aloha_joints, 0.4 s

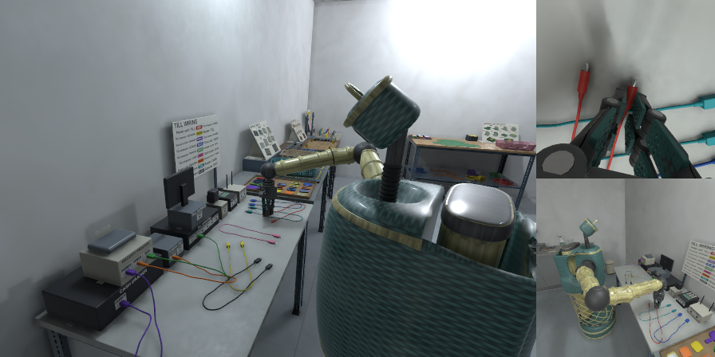R joints 116 60 56 104 -81 -77 -42, 722 -394 834, 0 -1 -100, 99 -16 0, 11. Torso joints 521. Base. Camera -106 699 1474, 58 -76 -31, -79 -61 2
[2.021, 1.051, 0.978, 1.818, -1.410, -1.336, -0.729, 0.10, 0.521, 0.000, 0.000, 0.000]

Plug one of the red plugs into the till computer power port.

[2.125, 1.125, 1.052, 1.786, -1.296, -1.463, -0.822, 0.04, 0.521, 0.000, 0.000, 0.000]
